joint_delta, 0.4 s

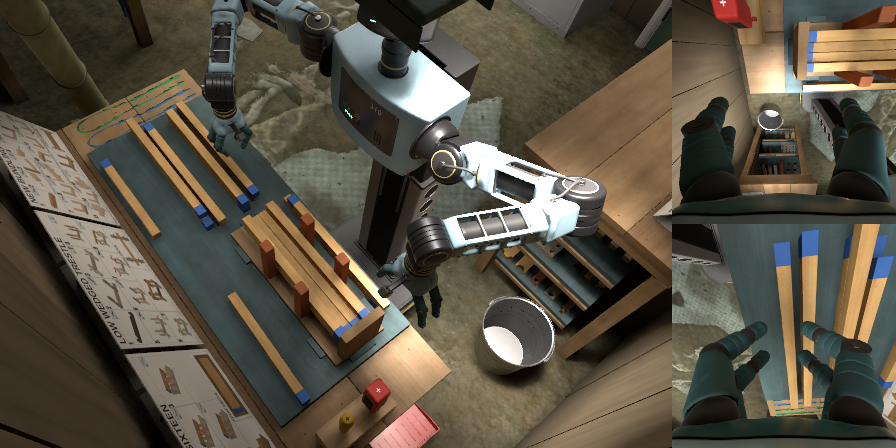R joints 87 85 -98 136 82 -81 57, 330 -285 177, -1 1 -100, 100 -10 -1, 33, tips 19 -25 131, 19 25 131, -19 25 131, -19 -25 131. L joints 27 115 -10 123 -62 93 -68, 331 380 373, 0 0 -100, -5 -100 0, 112, tips 19 66 131, 19 -66 131, -19 -66 131, -19 66 131. Torso joints 804. Base. Camera 764 591 1414, -35 -35 -87, -77 64 5

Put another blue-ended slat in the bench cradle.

R413583450373437629269501t500500500i500500500m500500500r500500500 L496500503499499500500500i500500500m500500500r500500500 B500500500
